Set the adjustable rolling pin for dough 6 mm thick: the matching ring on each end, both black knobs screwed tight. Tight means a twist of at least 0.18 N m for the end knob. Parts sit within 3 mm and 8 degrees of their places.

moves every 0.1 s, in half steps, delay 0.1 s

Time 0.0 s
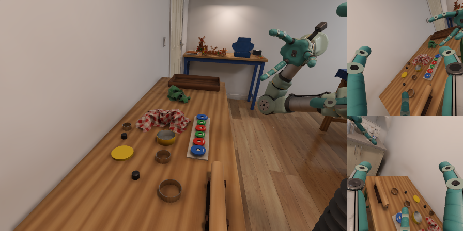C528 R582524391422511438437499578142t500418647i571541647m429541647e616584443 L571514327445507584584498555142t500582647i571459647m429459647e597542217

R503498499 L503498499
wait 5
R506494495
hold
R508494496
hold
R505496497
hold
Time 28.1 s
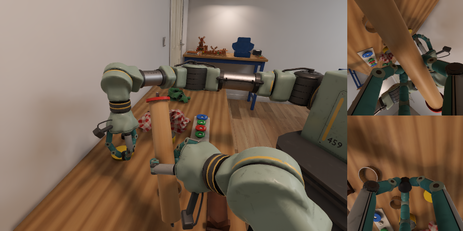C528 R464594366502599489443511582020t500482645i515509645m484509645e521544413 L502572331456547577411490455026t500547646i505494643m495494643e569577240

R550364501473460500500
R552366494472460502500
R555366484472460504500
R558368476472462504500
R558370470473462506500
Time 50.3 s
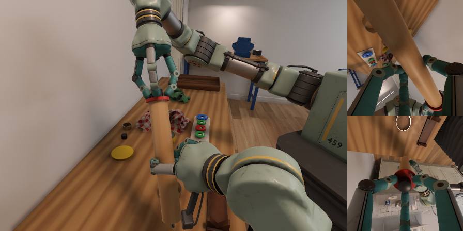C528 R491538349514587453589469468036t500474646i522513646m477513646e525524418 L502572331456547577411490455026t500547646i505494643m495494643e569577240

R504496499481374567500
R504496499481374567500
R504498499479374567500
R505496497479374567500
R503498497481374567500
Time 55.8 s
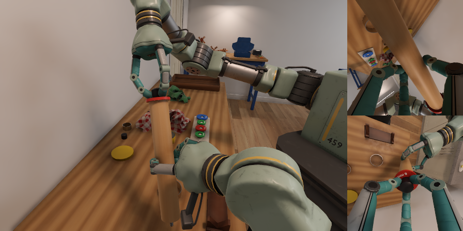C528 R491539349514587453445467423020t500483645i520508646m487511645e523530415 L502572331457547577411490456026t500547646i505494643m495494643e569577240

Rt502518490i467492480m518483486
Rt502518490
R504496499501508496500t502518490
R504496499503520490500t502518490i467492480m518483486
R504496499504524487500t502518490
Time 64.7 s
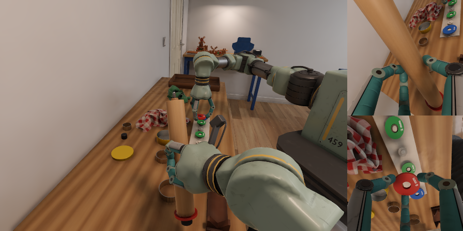C528 R532599439501600494550495414050t500470646i531518646m472516646e590545481 L502572331456547577589510545026t500547646i505494643m495493643e571556231

R467410393483454501500
R468412397482452503500
R470412398482452503500
R469414400484452505500e405480449
R469414400484452505500
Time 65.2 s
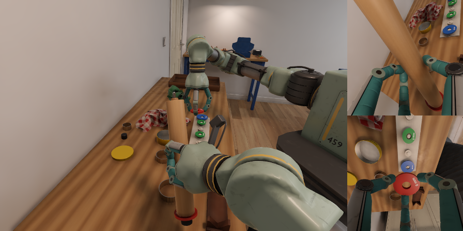C528 R525581417504599484575486436050t500470646i531518646m472516646e570545474 L502572331456547577589510545026t500547646i505494643m495493643e570556231

R470416402483454507500
R470416402481454507500
R470418402481454508500
R470416402481454508500
R469414400482454511500
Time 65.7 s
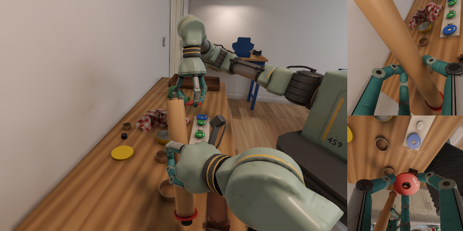C528 R518563395507596473594484469050t500470646i531518646m472516646e553539462 L502572331456547577589510545026t500547646i505494643m495493643e571556231

R468412397481454513500
R466410395481456513500 L504496499
R467410393481458513500
R467408393481460513500
R469410394483462514500
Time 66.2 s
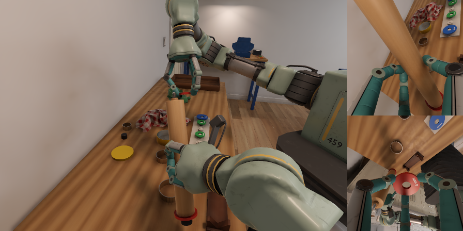C528 R511547376510593464599489499050t500470646i531518646m472516646e539530446 L502572331456547577589510545026t500547646i505494643m495493643e570556231

R468412395483466514500
R473420405486472512500
R477432419489478509500
R487452443494486506500
R493472468
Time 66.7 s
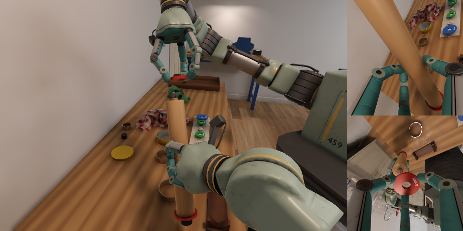C528 R504529355512589456597499524050t500470646i531518646m472516646e531519428 L502572331456547577589510545026t500547646i505494643m495493643e570556231

hold
R501494496497500501500
hold
hold
R497514501
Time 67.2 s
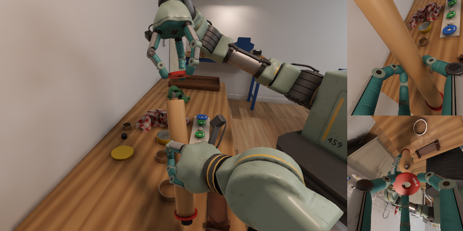C528 R503527352512589455597500526050t500470646i531518646m472516646e530516423 L502572331456547577589510545026t500547646i505494643m495493643e570556231

R491530503498500499500
R487548502
R488556498496500499500
R494550494
R501540490
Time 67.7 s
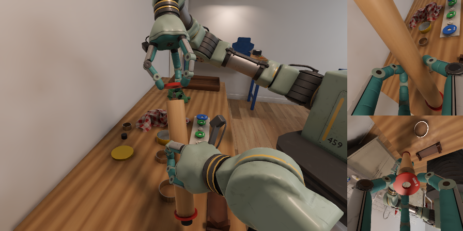C528 R500535352512588454597500526050t500470646i531518646m472516646e529521425 L502572331456547577589510545026t500547646i505494643m495493643e570556231

R504526489
R506516489
R506510489
R507510492
hold
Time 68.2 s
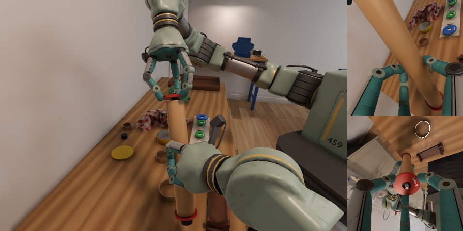C528 R500540350512588454597500526050t500470646i531518646m472516646e528526426 L502572331456547577589510545026t500547646i505494643m495493643e570556231

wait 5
R505498497i494497499m507495498
hold
hold
hold
B498498503
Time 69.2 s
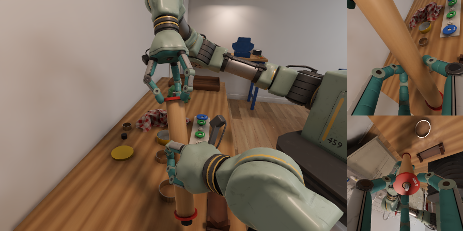C528 R501541350512588454597500526050t500470647i531518646m472516646e528527426 L502572331456547577589510545026t500547646i505494643m495494643e570556231

B493492511
B487483524
B480473537
B473464548
B468456557
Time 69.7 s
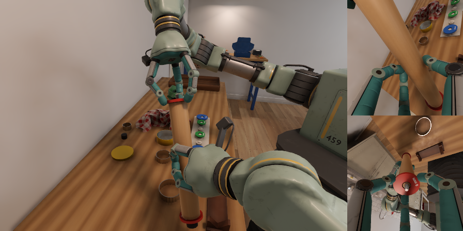C528 R503541347515588455595500532050t500470647i531518646m472516646e525527426 L505572329452547574586509550026t500547646i505494643m495494643e580556234

B464451564
B462447569
B461445572
B462445573
B463447571
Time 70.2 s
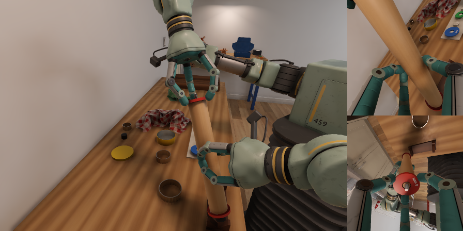C528 R514541348524588459586500551050t500470647i531518646m472516646e517527429 L520572331437547562574510567026t500547646i505494643m495494643e616556255

B465450566
B467455559
B472462551
B478471540
B485480528
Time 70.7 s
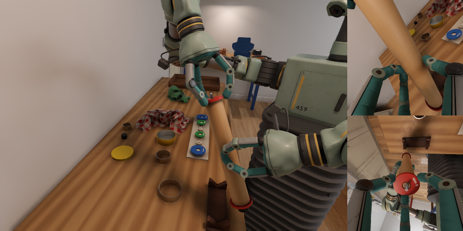C528 R524541351534588466570500571050t500470647i531518646m472516646e509527429 L535572335424547544554510583026t500547646i505494643m495494643e644556283

B491489515
hold
hold
hold
hold
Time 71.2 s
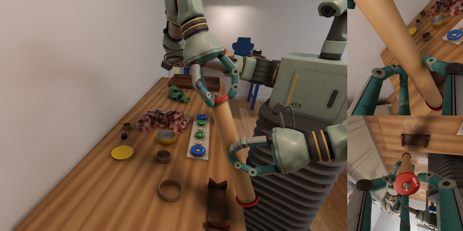C528 R527541350536588468566500575050t500470647i531518646m472516646e507527428 L538572335421547540549510586026t500547646i505494643m495494643e651556290

hold
hold
hold
hold
R504498499
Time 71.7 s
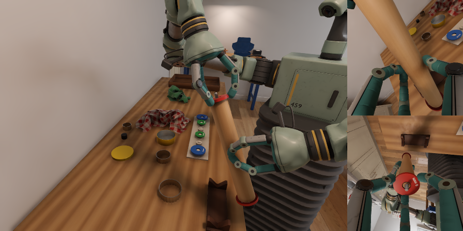C528 R527541351536588468566500575050t500470647i531518646m472516646e507527429 L538572336421547540550510586026t500547646i505494643m495494643e650556290

hold
hold
hold
Rt500503499i497498499m504498499
Rt500501500i499500500m501500500
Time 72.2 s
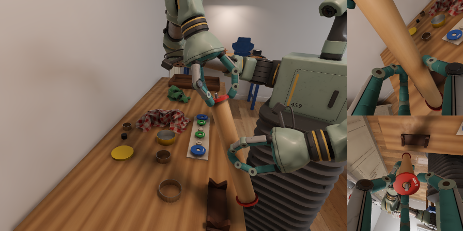C528 R527541351536588468566500575050t500470647i531518646m472516646e507527429 L538572336421547540550510586026t500547646i505494643m495494643e650556290

Rt500498500i501501500m499501500
Rt500497500i502501500m497501500
Rt500496500i503502500m497502500
R503494503t500491500i507504500m493504500
R496478507t500489500i507504500m492505500
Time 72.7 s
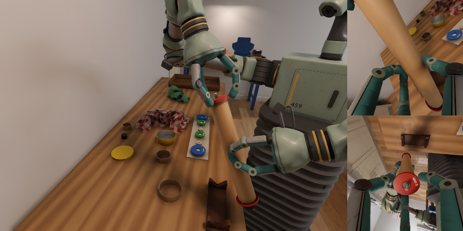C528 R527541351536588468566500575057t500466647i534520647m469518647e507527429 L538572336421547540550510586026t500547646i505494643m495494643e650556290

R486460519t500505500i496497500m505497500
R466448535499494504500t500505500i490494500m506497500
R447452554498488508500t500506500i490494500m509495500
R431486571498480514500t500505500i495498500
R422526580496474518500t500502500i499500500m501499500
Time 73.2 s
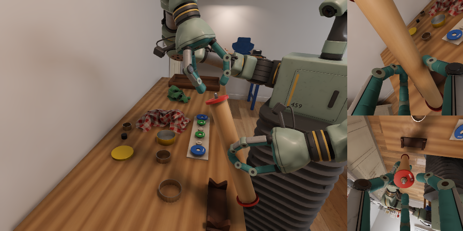C528 R520534357535588469563502577051t500466647i529517647m472516647e508522432 L538572336421547540550510586026t500547646i505494643m495494643e650556290

R418558585498470520500t500505498i495497498m505497498
R418570585498466520500t500502500i497498500m501499500
R418572585500464521500t500503499i497498499m504498499
R421572584499460523500t500505499i495497498m506497498
R421572584499458523500t500499501i500500501m499501501
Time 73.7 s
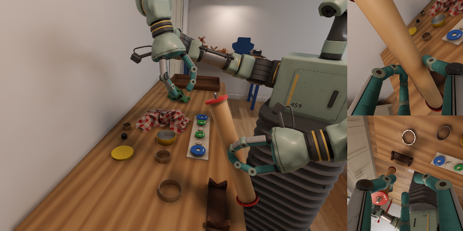C528 R503546374529592474544511589041t500471646i525515646m476514646e506524447 L538572336421547540550510586026t500547646i505494643m495494643e650556290

R421572584499456523500t500498501i502501501m497502501
R421572584499456523500
R421572584501454523500
R421572582501454523500
R421570582503454522500
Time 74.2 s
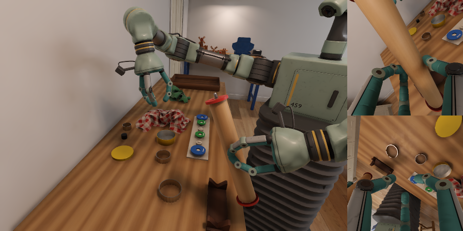C528 R487560389522596481516516597044t500470647i526515646m475515646e506528459 L538572336421547540550510586026t500547646i505494643m495494643e650556290

R421570582504454520500
R421570582504454520500
R421572582505454518500
R421572584505454518500
R421572584507454517500
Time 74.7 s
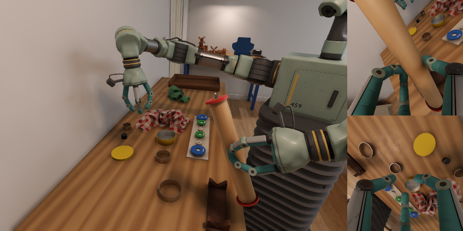C528 R468577408513599489479513597044t500470647i526515646m474515646e507532466 L538572336421547540550510586026t500547646i505494643m495494643e650556290

R419572583507456517500
R419572583508458515500
R421576584506460514500
R430582574506464513500
R442590563507468511500
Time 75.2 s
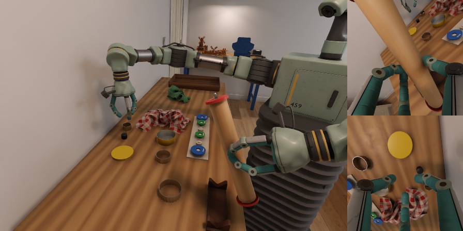C528 R451593425505600496450506586044t500470647i526515646m474515646e506537468 L538572336421547540550510586026t500547646i505494643m495494643e650556290

R461586544506474508500
R479574525505482506500
R492548512503490505500
R501522504
R504504501499498502500
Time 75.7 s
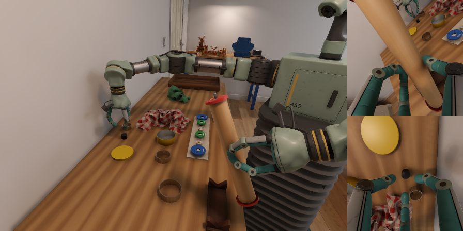C528 R444609432501600500438500578044t500470647i526515646m474515646e506544466 L538572336421547540550510586026t500547646i505494643m495494643e651556290

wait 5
R504494499
hold
hold
hold
R505516506
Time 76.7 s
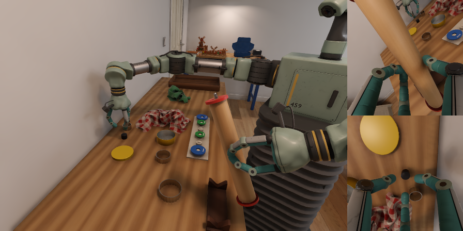C528 R444609432500600500437500578044t500470647i526515646m474515646e506544467 L538572336421547540550510586026t500547646i505494643m495494643e650556290

R506538508
R507560511
R506568508
R505560506
R503546503t500504500i497498500m503498500
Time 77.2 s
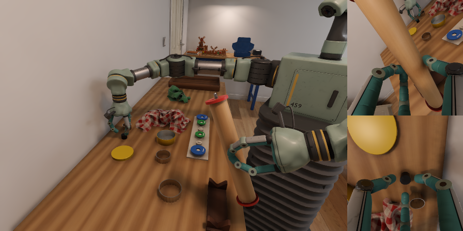C528 R444617433500600500437500578044t500470647i526515646m474515646e506548467 L538572336421547540550510586026t500547646i505494643m495494643e650556290

R504526501t500512500i490494500m510494500
Rt500512500m510494500
Rt500501500i498499500m502499500
Rt500507497i491495496m509494496
Rt500515492i481489489m519489489
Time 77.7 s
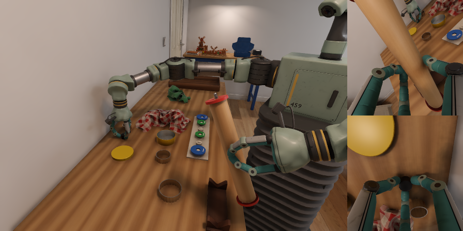C528 R444624433500600500437500578027t500479647i519511647m481511647e506551466 L538572336421547540550510586026t500547646i505494643m495494643e650556290

Rt500523487i472484481m528484481
Rt500524486i471483479m530483478
Rm529484479
hold
Ri472484480
hold
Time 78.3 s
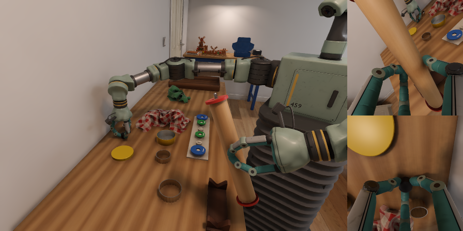C528 R444624433500600500437500578020t500483645i516509645m484509645e506551467 L538572336421547540550510586026t500547646i505494643m495494643e650556290

hold
R504480501 L488496505
R504460499 L470496507
R510430495498496499500 L448496513
R518410485497490497500 L433496514
R534396465495482494500 L433496514
R552394443494478492500 L444494512
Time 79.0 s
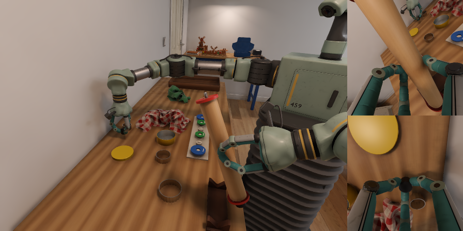C528 R445615433501600499436501577020t500483645i516509645m484509645e506547468 L530572337421547540550509586026t500547646i505494643m495494643e644556292

R565398428492474491500 L466494508
R572402420490470491500
R575404417488468490500
R575404417487466489500
R575404417485466489500 L504496501
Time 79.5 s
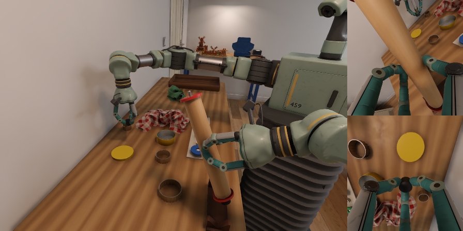C528 R456595419507600494423509563020t500483645i516509645m484509645e506539469 L522572339421547540550510586026t500547646i505494643m495494643e636555296

R575406417484466491500
R574406419482464490500
R575406417482464492500
R575406417482464492500
R575406417482464492500
